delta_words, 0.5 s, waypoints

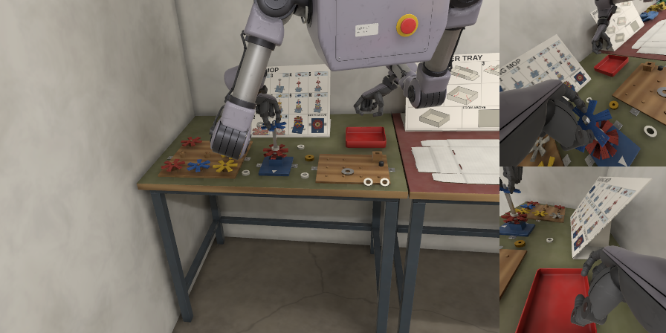R 407 627 1492, -20 92 -34, -80 4 60, 21, tips 15 22 108, 23 71 109, 5 43 74, -11 40 66, -27 37 59. L 26 547 1316, 16 98 -12, -55 -2 -84, 18, tips 15 -23 124, 22 -67 125, 5 -45 63, -12 -43 56, -28 -40 51. Base. Camera 1494, -5 47 88, 100 10 0

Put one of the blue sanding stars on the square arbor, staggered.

R right 1 near 1 tipaway 0 open 1t499499500i500500500m500500500r500500499l500500500 L down 18 close 15t503485497i499514495r500500500l500500500 B500500500
